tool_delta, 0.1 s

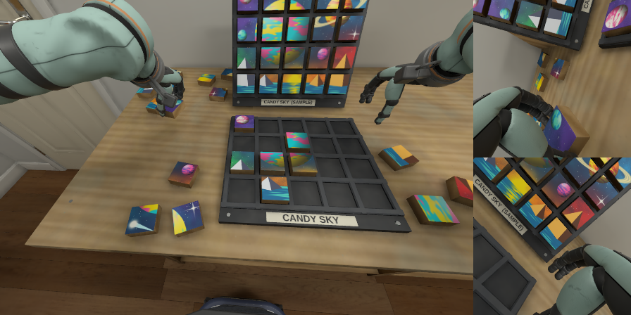R 298 248 325, 0 100 -1, 7 0 100, 61, tips 12 2 104, 18 76 106, 3 76 106. L -168 247 357, -33 94 12, -36 0 -93, 45, tips 13 -9 105, 18 -66 105, 3 -66 106. Base. Head 4 32. Camera 332, -2 79 61, 100 3 0

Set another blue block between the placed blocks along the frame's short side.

R500500500500500500501t500500500i500500500m500500500 L500500500500500500485t501482498i500511499m500507499 B497522476 E500500
